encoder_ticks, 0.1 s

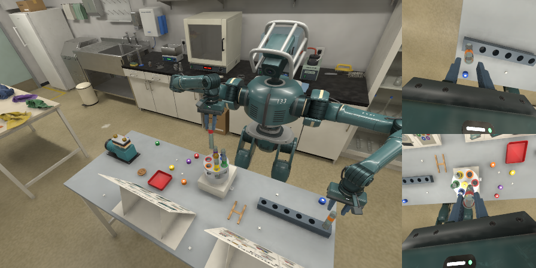R joints 120 51 -84 116 -69 102 -120, 380 -193 397, 18 2 -98, 14 -99 1, 23. L joints 115 72 -121 107 -85 81 -148, 418 376 182, 0 0 -100, -1 -100 0, 36. Torso joints 383. Base. Camera 1017 163 943, -66 -42 -63, -49 87 -8
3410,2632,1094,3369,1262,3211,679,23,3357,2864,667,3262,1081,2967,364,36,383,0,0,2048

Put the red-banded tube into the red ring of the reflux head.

3364,2692,1070,3449,1208,3175,743,15,3357,2864,667,3262,1081,2967,364,36,383,0,0,2048
